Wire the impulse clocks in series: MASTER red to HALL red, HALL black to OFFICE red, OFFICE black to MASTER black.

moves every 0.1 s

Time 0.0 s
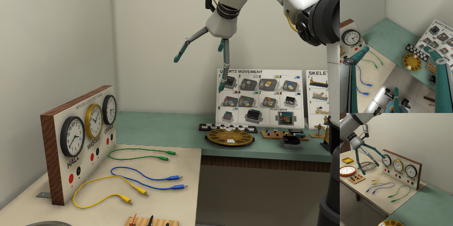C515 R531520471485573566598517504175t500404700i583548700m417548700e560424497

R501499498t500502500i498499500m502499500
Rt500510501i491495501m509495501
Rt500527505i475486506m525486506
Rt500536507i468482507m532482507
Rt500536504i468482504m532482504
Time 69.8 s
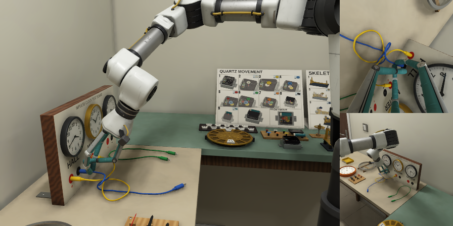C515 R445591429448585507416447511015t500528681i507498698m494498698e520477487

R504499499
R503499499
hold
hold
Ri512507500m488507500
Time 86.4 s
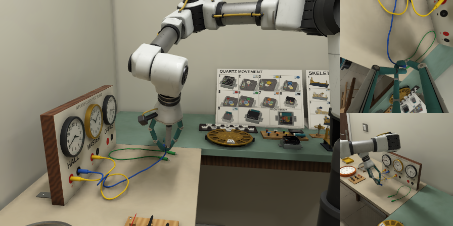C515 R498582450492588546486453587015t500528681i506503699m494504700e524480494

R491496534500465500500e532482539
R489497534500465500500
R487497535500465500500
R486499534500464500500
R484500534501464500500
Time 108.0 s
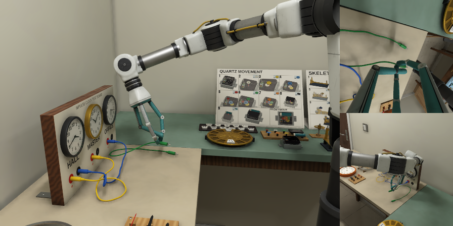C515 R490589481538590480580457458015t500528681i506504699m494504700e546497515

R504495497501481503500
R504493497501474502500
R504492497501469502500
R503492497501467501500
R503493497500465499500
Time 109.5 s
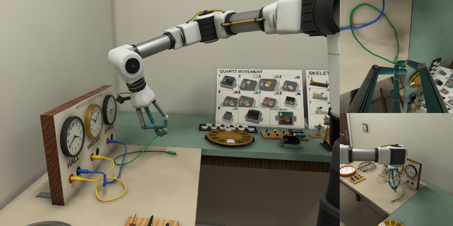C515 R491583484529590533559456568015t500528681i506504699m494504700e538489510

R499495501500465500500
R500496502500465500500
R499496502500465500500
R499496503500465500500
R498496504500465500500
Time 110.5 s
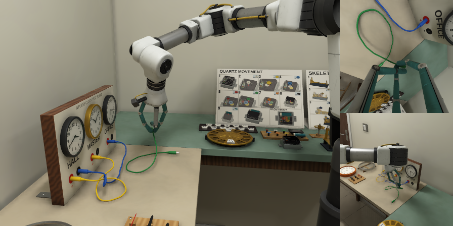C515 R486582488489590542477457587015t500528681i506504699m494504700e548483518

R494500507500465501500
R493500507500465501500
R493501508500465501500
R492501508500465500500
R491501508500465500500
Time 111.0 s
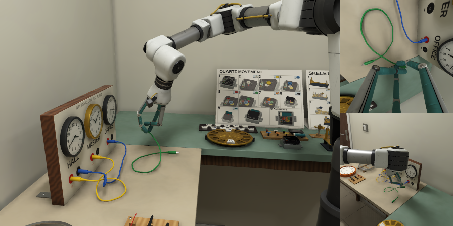C515 R481583491471590532440457567015t500528681i506504699m494504700e559482525

R489502509500464500500
R485503510500464501500
R481505512500465501500
R478508512500467501500
R475510511500470500500
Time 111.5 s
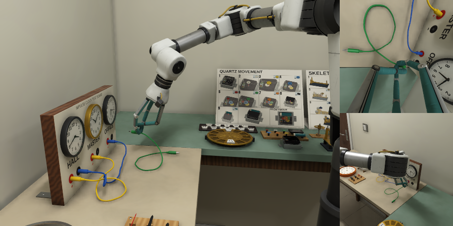C515 R474585494460590515416457533015t500528681i506504699m494504700e570483529

R472512510500476501500
R471513509501483501500
R476512506501490501500e484501494
R482509503e487501495
R490505502500497500500
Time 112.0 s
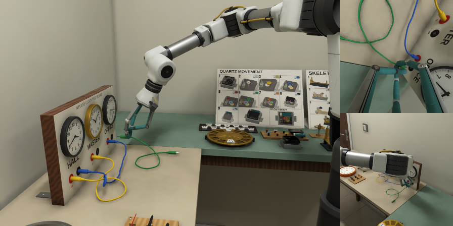C515 R463590497457590507411457516015t500528681i506504699m494504700e566484528

hold
hold
hold
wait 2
R499498499500500501500
R497499499500499501500
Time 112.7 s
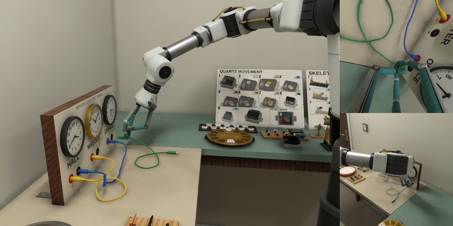C515 R462591497457590506411456515015t500528681i506504699m494504700e565484527

R495499500500497502500
R493499501501496502500
R493499501
R494499500
R495499499
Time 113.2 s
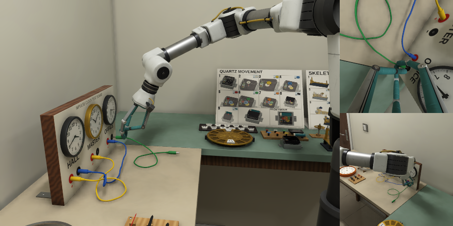C515 R459591498455589505412455511015t500528681i506504699m494504700e564485527

R496498499
R498498499
hold
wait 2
R499499499
R497498499
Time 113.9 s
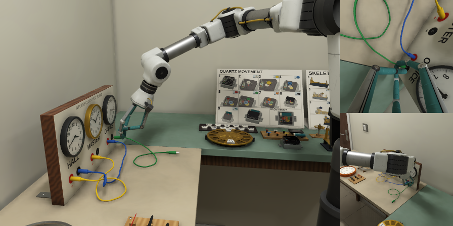C515 R458591498455589505412455511015t500528681i506504699m494504700e563485526

R495498500
R494498500
R493498500
R493497500
R492497500
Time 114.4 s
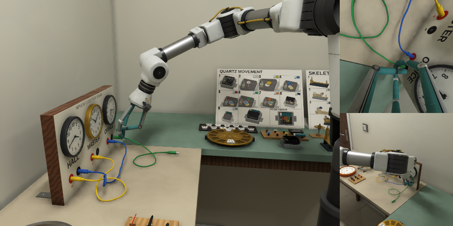C515 R456591498455589505411455511014t500528681i506501698m494501699e562485526

R493498500
R494497500500500501500
hold
R500498499
R504498498
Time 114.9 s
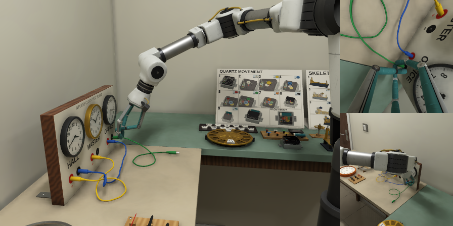C515 R455591498455589505411455511014t500528681i506499698m494499698e561485525

hold
hold
hold
hold
Ri511506499m489506499
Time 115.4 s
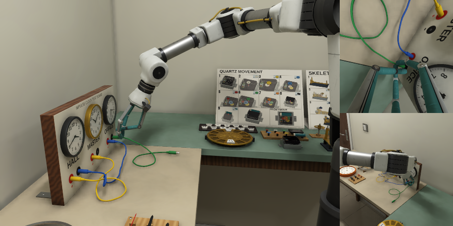C515 R456591498455589505412455511014t500528681i506501698m494501699e562485526

Ri509505498m491505498
Ri509504497m491505497
Ri511506500m489506500
Ri505504502m495504502
Ri502503503m499503503
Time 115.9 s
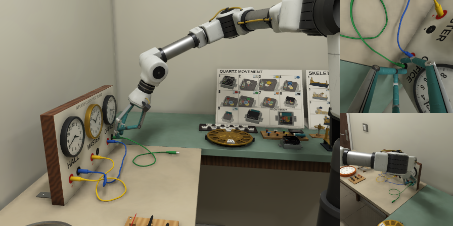C515 R456590498455589505412454511035t500528681i520510697m480510698e562485526

R502499499i498500502
Ri498500501m502500501
hold
Ri499500501
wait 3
R502499498500500503500
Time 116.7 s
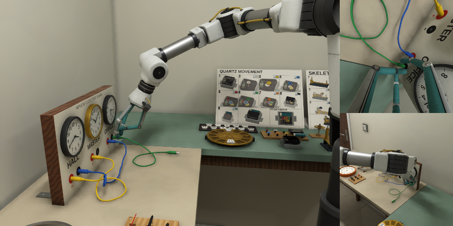C515 R456591498455589505412454511032t500528681i517510700m482510699e562485526

R504500498501501507500
R505502498502501512500
R506504498502501516500
R506505497503501518500
R506506497503501518500
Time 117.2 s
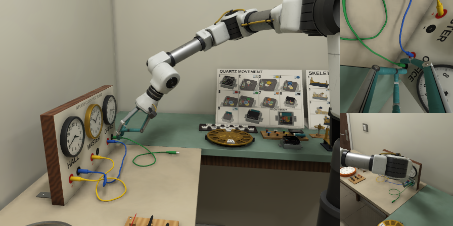C515 R457592498440579508421439511032t500528681i517510700m482510699e567487528

R505504496502501515500
R504503497501501512500
hold
hold
hold
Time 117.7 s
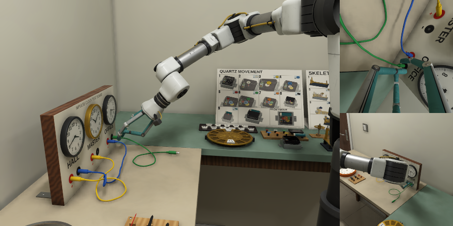C515 R457593498430571510430430511032t500528681i517510700m482510699e570490529

hold
hold
hold
Rt500490506i492496498m508496498
hold
Rt500490506i492496498m507496499
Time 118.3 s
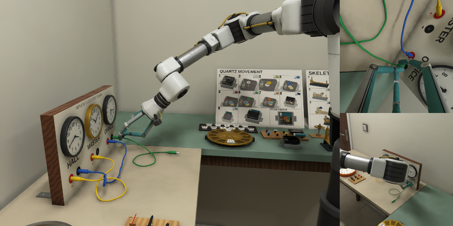C515 R457593498430571510430430511016t500519686i510506698m489506698e570490529

Rt500493505i493496499m506496500
Ri493496499m506496499
Ri493496498m507496498
Ri492496498m509496497
Ri490496496m511497496
Ri489496496m511498496
Ri489497496m512499496
Ri488498496
Ri488499496m513500496
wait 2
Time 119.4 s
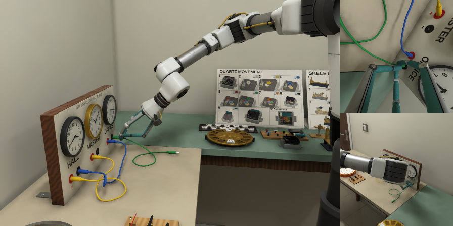C515 R457593498430571510430430511007t500513691i507504698m492504698e570490529

R498497499i488494495m514493495
R494496500i482490493m520490493
R491495500i476488490m525488490
R490495500i472491488m528491488
R489496500i468497487m532495486e492498497
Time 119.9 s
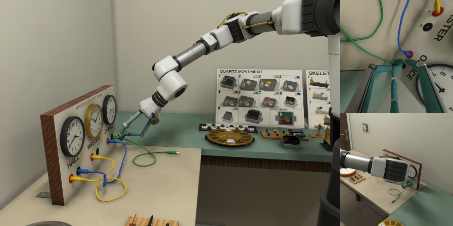C515 R455592498430571510430430511008t500513691i507494697m494494697e569489529

R488496501i463503484m536502484e490497496
R486495501
R485494501
R485495501i488515499m511515499
Ri486519500m513519499
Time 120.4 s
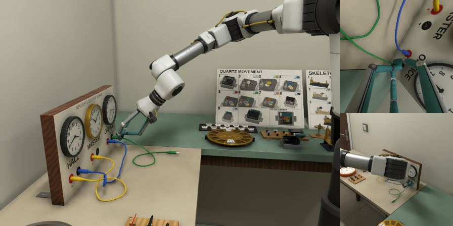C515 R453591499431572510429430511009t500513691i507493696m493493696e567488528

R489496501i485518499m514518499
Ri483517499m518517499
Ri480516498m520515498
Ri478514498m523514498
R490496500
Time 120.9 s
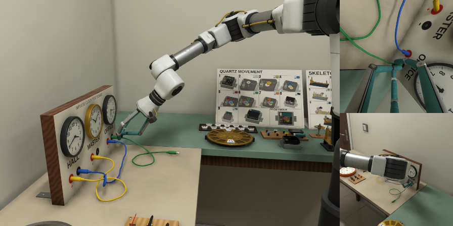C515 R453591499431572510429431511008t500513691i507495697m493494697e567488528

R493498500
R497499499
R501501498
R505502498
R506502498
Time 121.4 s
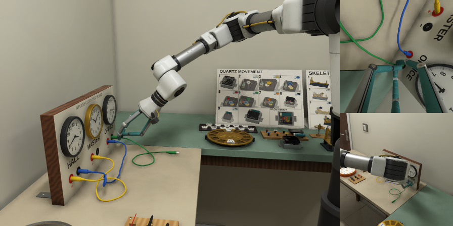C515 R455592498431572510429430511005t500513691i507502700m493502700e568489528

R506502498
R504500498
hold
R501498498
hold
hold
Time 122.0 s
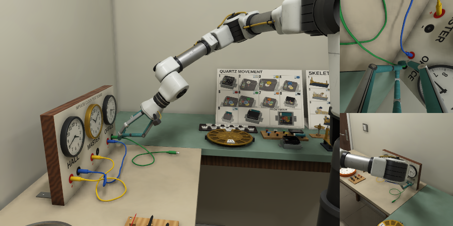C515 R456593498431571510430430511010t500513691i507508701m493508701e570489529

hold
Rt500515490i513507500m487507500
Ri516509499m484510499
Ri516509499m484509499
Ri507502499m492502499
Ri498496500m502496500
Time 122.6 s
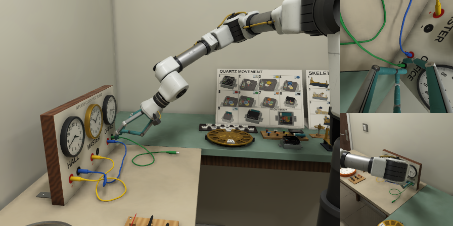C515 R456592498430571510430430511043t500528681i522516700m477517700e570489529

Ri495494500m505494500
hold
Rm503497499
hold
hold
R508493498
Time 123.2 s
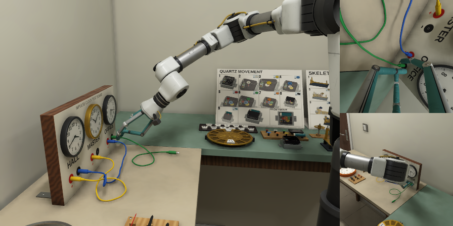C515 R456592498430571510430430511033t500528681i518511700m483510699e570489529

R517486496500502499500i500499499
R530477493499506495500
R540470491498512491500
R543471489497519486500
R540475488495525484500
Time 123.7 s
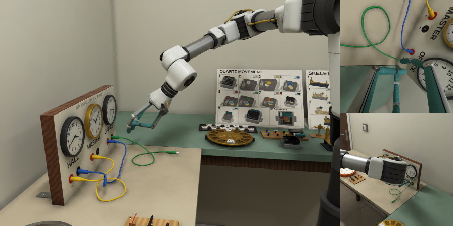C515 R469584496439578517426437523032t500528681i517510699m483510699e576486531

R533482488494530484500
R526488489494534487500e473495491
R520492490495536490500e466494488
R517494491496537493500
R515496492497538495500
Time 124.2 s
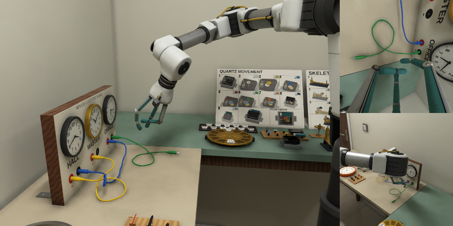C515 R480581494464587533437451560032t500528681i517510699m483510699e566484528

R515497492498538497500
R514499492499538499500
R513500493500538500500
R512501494500538500500
R512501494500539500500
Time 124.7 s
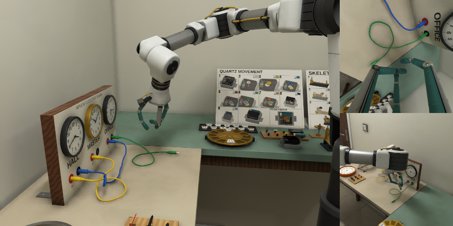C515 R486581492486589544475453585032t500528681i517510699m483510699e554486522

R511502495500539500500
R511503496501538500500
R510503497501538500500
R510504497501538500500
R509504497500538500500e487506490
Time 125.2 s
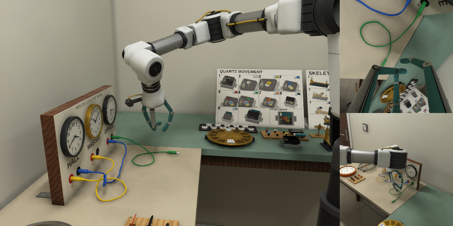C515 R492583491511588546521453586032t500528681i517510699m483510699e546489516

R509504498500538500500e491508492
R508504499500538500500e492508493
R508504501500538500500
R507504501500538500500
R507504502500537500500
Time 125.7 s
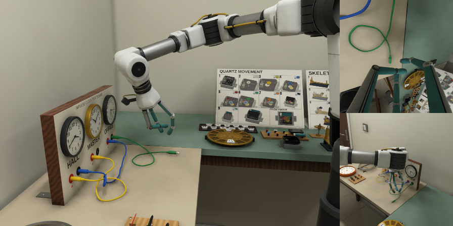C515 R496585490532588534561453564032t500528681i517510699m483510699e543492513

R507505502500537500500
R507505503500538500500
R506505503500538500500
R506505503500538500500
R505505504500538500500
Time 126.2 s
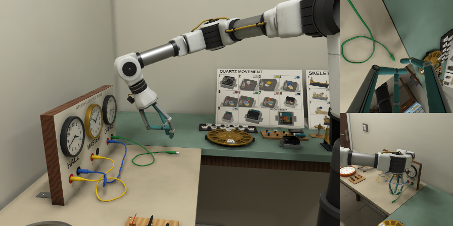C515 R499588490545588513585453525032t500528681i517510699m483510699e544496514

R505505504500537500500
R504504505500535500500
R503504504500531500500
R502503503500524500500
R502502501501517500500
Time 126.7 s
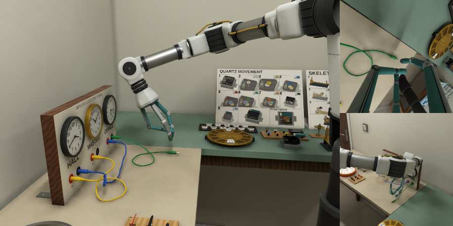C515 R500590491547588493587453488032t500528681i517510699m483510699e549499517

hold
R502499499
hold
hold
hold
R498505500
